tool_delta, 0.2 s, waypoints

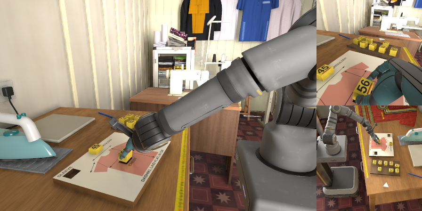R -97 299 496, -60 77 22, 34 0 94, 20, tips 12 17 105, 12 61 105, 6 37 56. Base. Camera 347, 0 29 96, 100 0 0

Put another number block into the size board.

R497499503500500500485t500507499i501495499m500500500 B500500500
